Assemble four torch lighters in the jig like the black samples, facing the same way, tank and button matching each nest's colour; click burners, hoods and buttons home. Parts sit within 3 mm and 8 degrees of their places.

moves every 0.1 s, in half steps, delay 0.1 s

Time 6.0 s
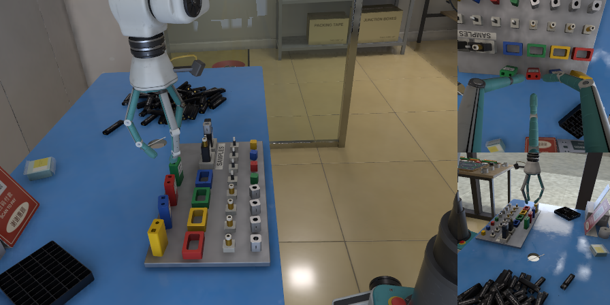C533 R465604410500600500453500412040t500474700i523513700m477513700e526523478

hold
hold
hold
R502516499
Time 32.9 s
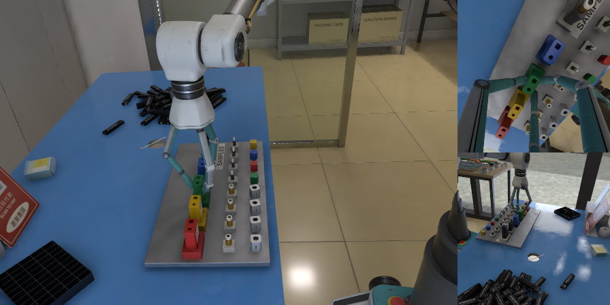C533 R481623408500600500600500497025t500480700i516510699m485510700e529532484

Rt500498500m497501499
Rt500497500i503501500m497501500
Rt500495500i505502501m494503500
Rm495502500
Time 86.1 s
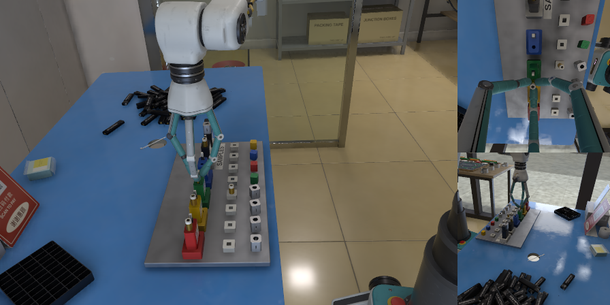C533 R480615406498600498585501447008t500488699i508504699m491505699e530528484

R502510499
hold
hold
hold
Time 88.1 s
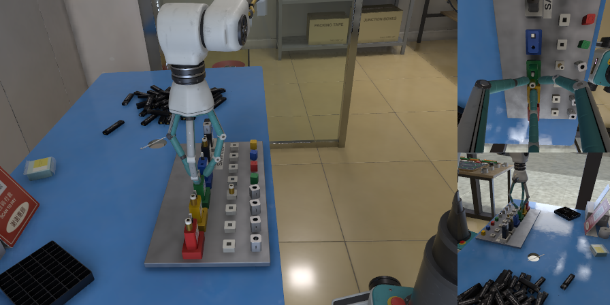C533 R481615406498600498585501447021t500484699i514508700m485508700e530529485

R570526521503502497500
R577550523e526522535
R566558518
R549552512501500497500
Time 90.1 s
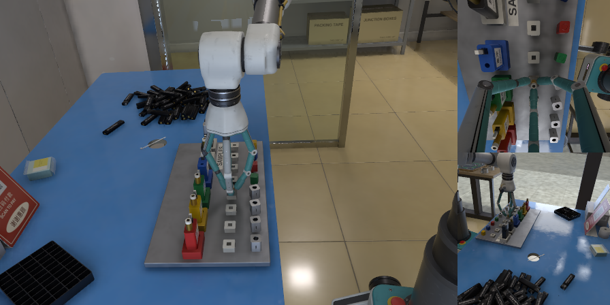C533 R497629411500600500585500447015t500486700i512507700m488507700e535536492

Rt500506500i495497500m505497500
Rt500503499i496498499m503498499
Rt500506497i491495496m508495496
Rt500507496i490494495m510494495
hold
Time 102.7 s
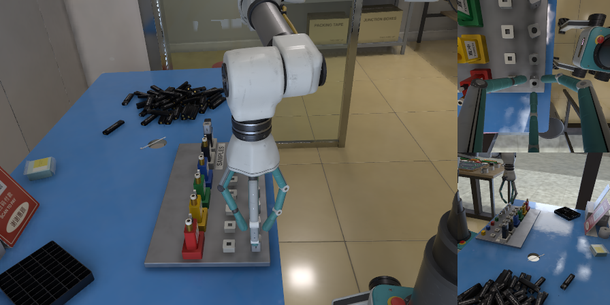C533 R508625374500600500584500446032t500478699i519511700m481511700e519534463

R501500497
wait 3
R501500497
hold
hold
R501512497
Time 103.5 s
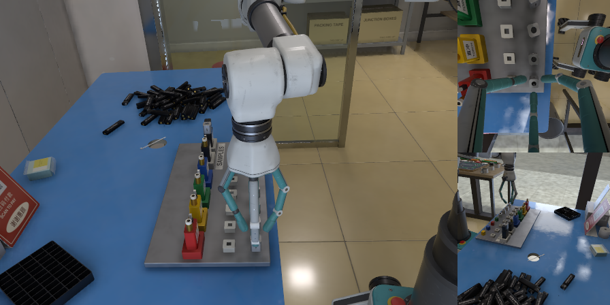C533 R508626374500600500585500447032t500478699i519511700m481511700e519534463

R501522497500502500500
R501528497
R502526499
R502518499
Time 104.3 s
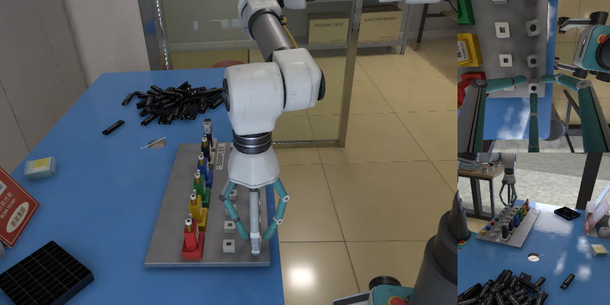C533 R508631374500600500584500446032t500478699i519511700m481511700e519538463

Rt500501500i498498499m502499499
R501498497t500506498i492495498m508495498
R501496497t500508497i490495496m509494497
R495482498i491495497
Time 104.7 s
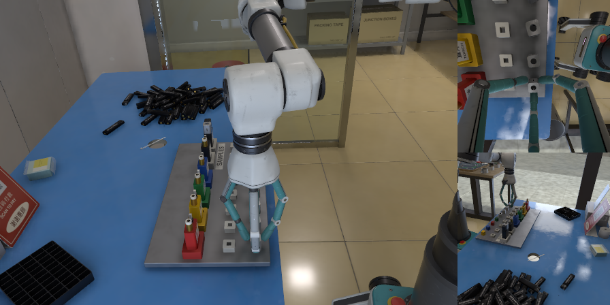C533 R508631374500600500584500446022t500482699i515508699m485509699e519538463

R486466497
R463448497t500506498i492494497m508496497
R438436495t500504499i495496498m505498498
R416428493500498500500
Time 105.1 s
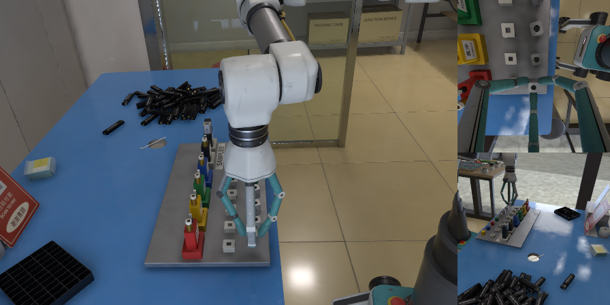C533 R506628374500600499584500446019t500483699i514508699m487507699e519535463

R403424491i494495498
R401426492e492458473
R404432493
R421454493
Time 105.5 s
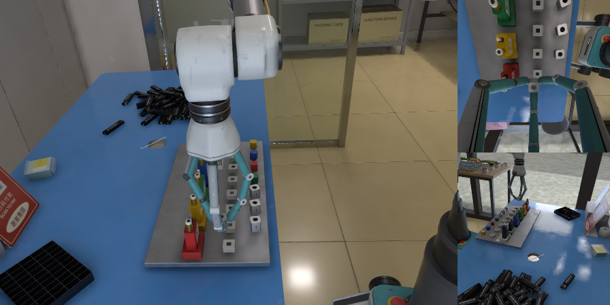C533 R491615373500600499585500447020t500483699i514508699m487508699e518529460

R440476494501498502500
R464494496
hold
hold
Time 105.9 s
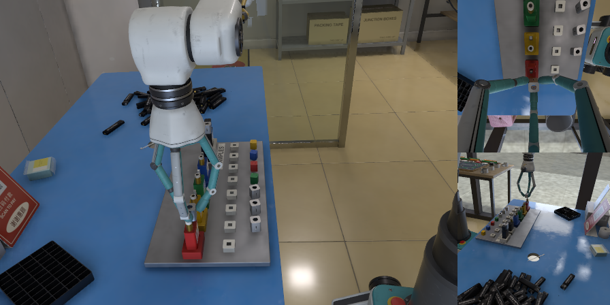C533 R480610373500600500585500447020t500483699i514508699m487508699e517526456

hold
hold
R501504497500504500500
R501508497500506500500
R501516497
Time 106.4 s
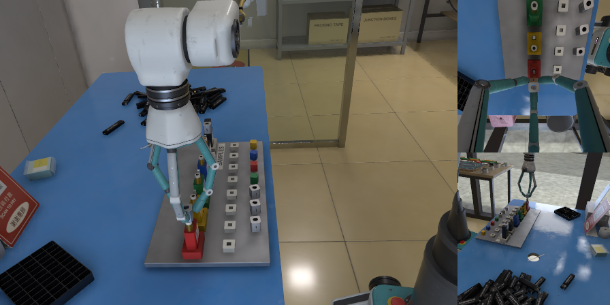C533 R479610372500600500585500447020t500483699i514508699m487508699e517526456

R501520497t500504499m505499499
R501526497
R502528499
R504522499
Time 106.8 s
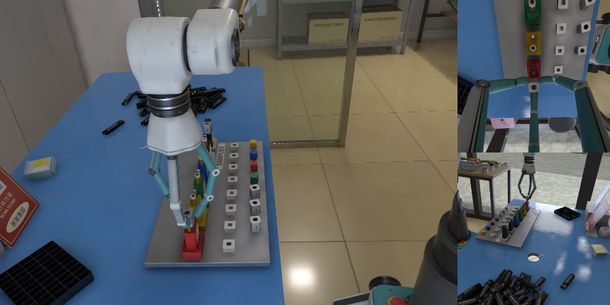C533 R478614372500600500584500445020t500483699i514508699m487509699e516528456

hold
R501504497m505497498
Ri493495497
hold
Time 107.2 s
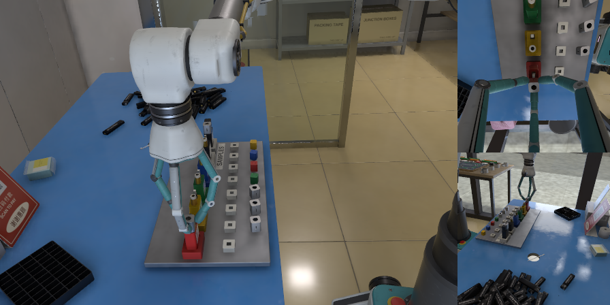C533 R479616372500600500584500445020t500483699i514508699m487509699e516530456

Ri492495497
Rt500502499i496497499m503499499
Rt500501500i500500501m500501500
Rt500499500i501501500m499501500
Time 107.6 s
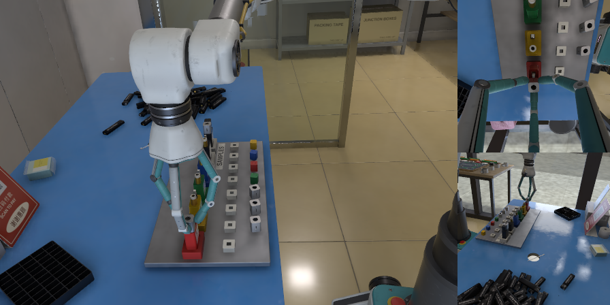C533 R479617372500600500584500445020t500482699i515508699m487508699e516530455

Rt500498500i501501500m498501500
Rt500497500i502501500m498501500
Rt500497500i503501500m497501500
Ri503501500m497501500
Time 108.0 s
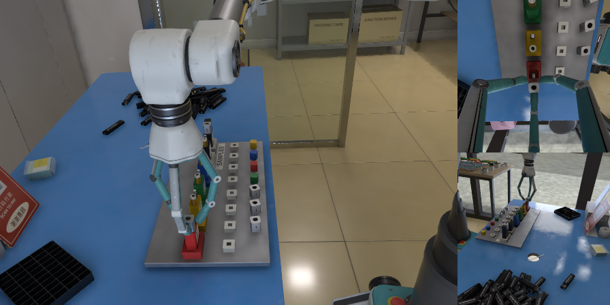C533 R479617372500600500584500445026t500480699i517509700m485510699e516530455

Ri502501500m497501500
R504486500i501501500
R510466503500498500500
R528456511500496500500m499500501
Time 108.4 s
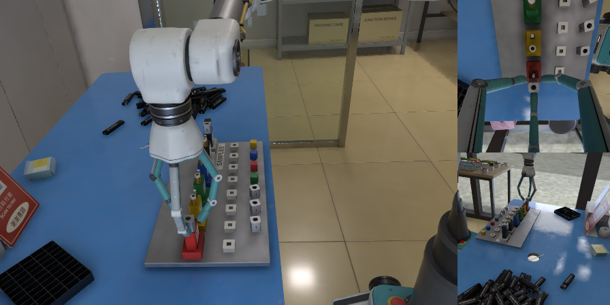C533 R479616373500600500584500445031t500478699i519511700m482511699e516530456

R553464521500494500500e512474538
R579492535502492499500t500499500
R596524545502488499500
R606548550502486499500
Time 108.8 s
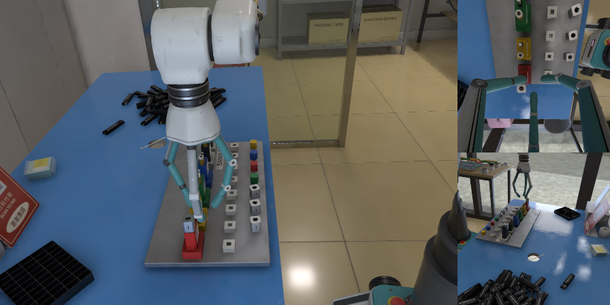C533 R487612377499600500585500448032t500478699i519511700m481511700e518526461

R608562549499486498500
R597562543499488498500
R576558533
R550544520
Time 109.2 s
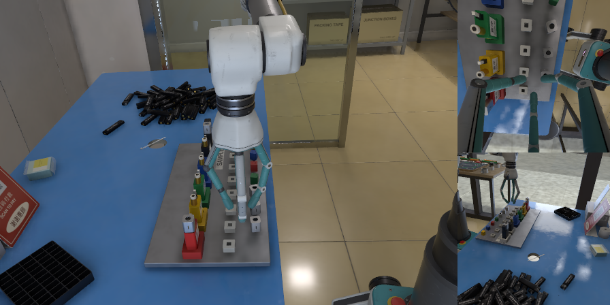C533 R503621384500600500589500455032t500477699i519511700m481511700e522531472

R527526509
hold
hold
hold
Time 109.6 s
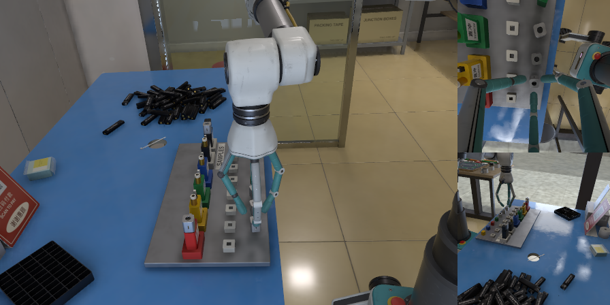C533 R508626386500600499589500455032t500477699i519511700m481511700e524534475

hold
R501510497
R501522497500498500500e499508498
R502528499
R502524499
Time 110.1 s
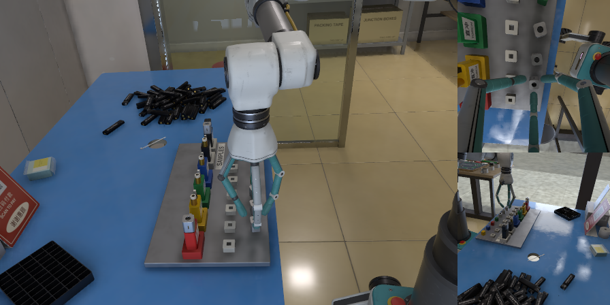C533 R508628386500600500590500456032t500477699i519511700m481511700e524535475

R503516497
hold
hold
Rt500502500i497499500m503498500
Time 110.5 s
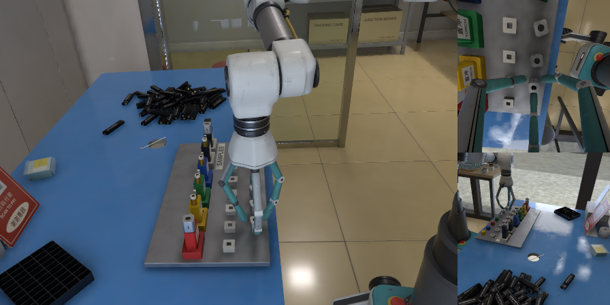C533 R508631386500600499590500456032t500477699i519511700m481511700e524536474

R502498499t500508500i493496500m508495500
Rt500511500i496497500m505497500
Rt500504500i496497500m505497500
Rt500501499i495497498m505497498
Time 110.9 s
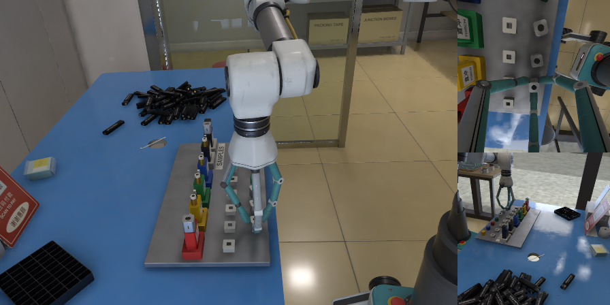C533 R508631386500600499590500456021t500484700i515509700m486509700e524537474

Rt500504498i489493496m510494496
R499496498t500506498
R496484500t500507498i491495497m508496497
R485466499501502502500i492495497
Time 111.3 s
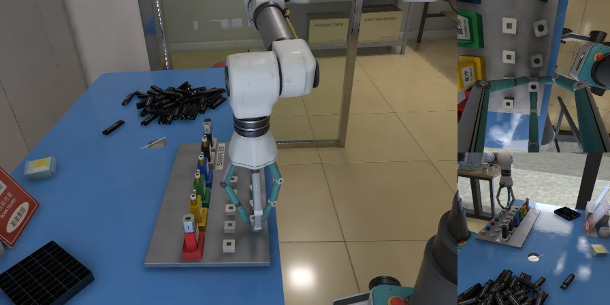C533 R508631386500600499590500456019t500483699i514508699m487507699e524537474

R462448501501504502500
R437434504500506500500
R417426505500510500500
R405424508502510499500
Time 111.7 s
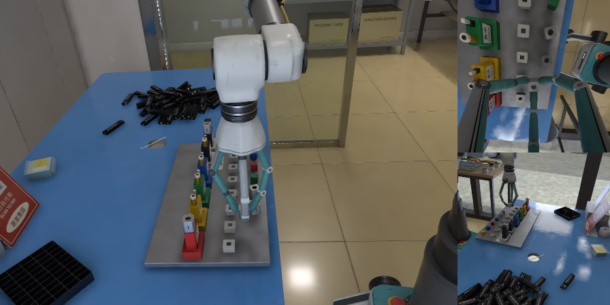C533 R501623387500600499589500454019t500483699i514508699m488507699e524533475

R401424509502510499500
R405432508500510500500
R421454506e494476483
R440478505
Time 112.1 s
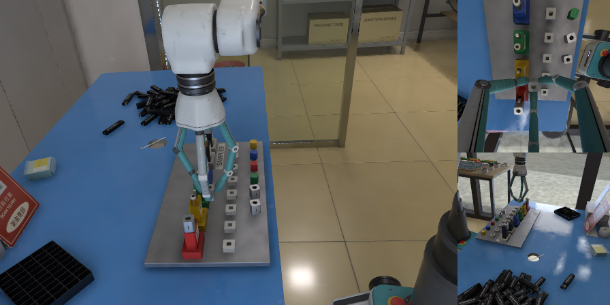C533 R485612389500600500586500449019t500483699i514508699m488507699e523526472

R463492503501502502500i492493497
hold
R495498498
hold
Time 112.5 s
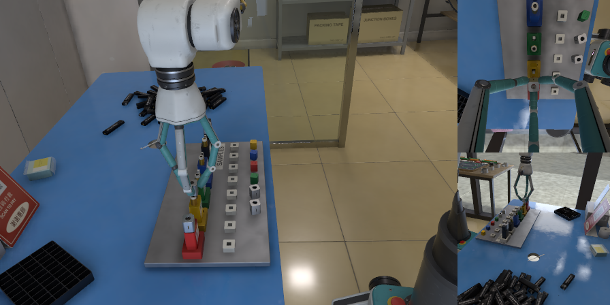C533 R479610390500600500585500448019t500483699i514508699m488507699e522525470

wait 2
R501502497500504500500
R502508495500508500500m506496498
R502516495500508500500
R502520495
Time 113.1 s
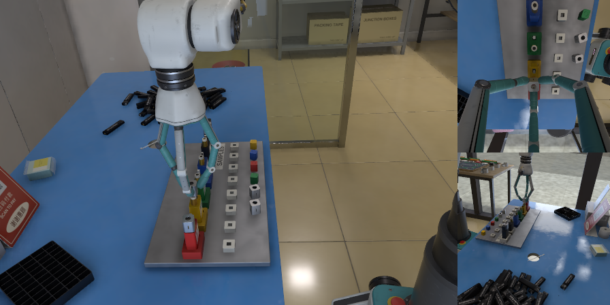C533 R479611389500600500584500446019t500483699i514508699m488507699e522525470

R501526497
R501530497
R502524499
hold
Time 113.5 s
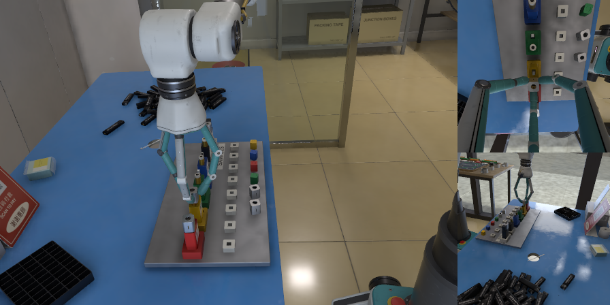C533 R479615389500600500583500445019t500483699i514508699m487507699e521528470

hold
hold
hold
Rt500504499i496496498m503498499
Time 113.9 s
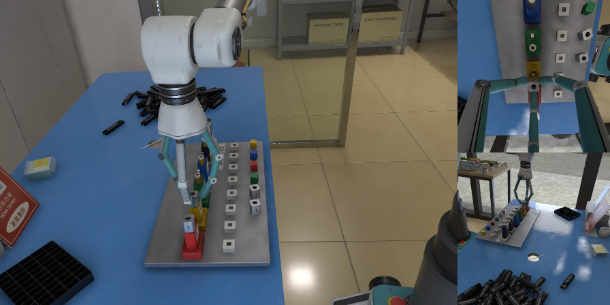C533 R479616389500600500583500445019t500483699i514508699m487507699e521528470

Rt500501500i499500500m501500500
Rt500499500i501500500m499500500
Rt500498500i501500500m499501500
Rt500498500i502501500m498501500
Rt500497500i502501500m497501500
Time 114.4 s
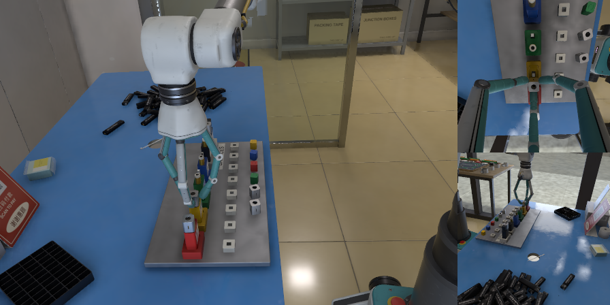C533 R479617389500600500583500444021t500482699i515509700m486507700e521529470

Rt500497500i503502500m497502500
Ri503501500m496503500
Ri502501500
hold
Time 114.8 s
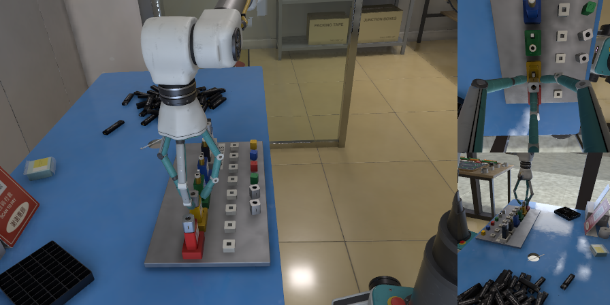C533 R479617389500600500583500444028t500478699i518510700m483509700e521529470

R504486499
R506464500500496500500
R520448503500492500500
R543448512500488500500
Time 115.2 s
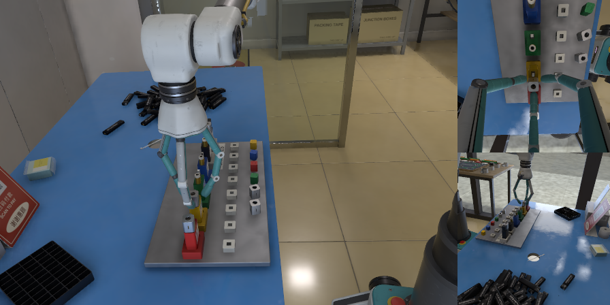C533 R479616389500600500583500445032t500478699i519511700m481511700e522528470

R570474521500482500500e522480543
R592512530500478500500
R607546535502474499500
R611570535502472499500
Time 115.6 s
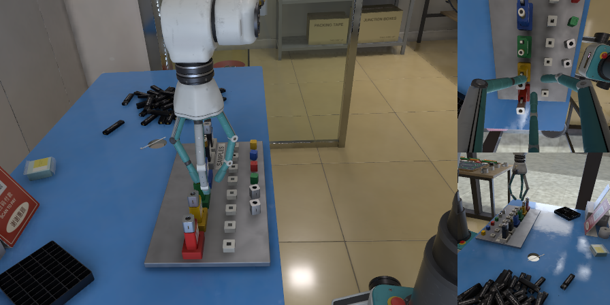C533 R486610392500600499587500451032t500478699i519511700m481511700e525524476

R602576533500476500500
R582570525499482498500
R557554515499488498500
R533532507
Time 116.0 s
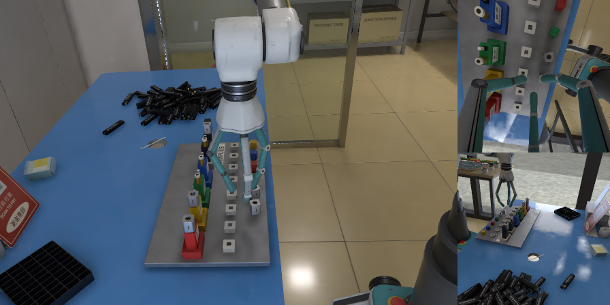C533 R504622398499600500594501465032t500478699i519511700m481511700e530531485

hold
hold
hold
hold
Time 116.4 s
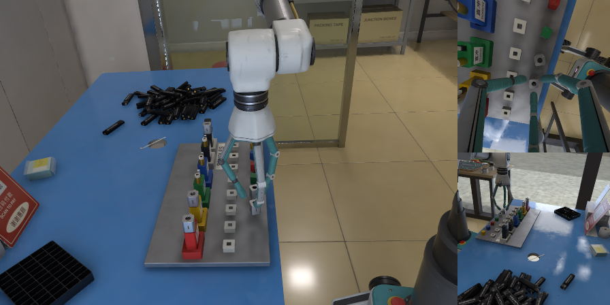C533 R508626399500600500595500468032t500478699i519511700m481511700e531533486

R501510497500498500500
R500522496
R501528497
R501526497
hold
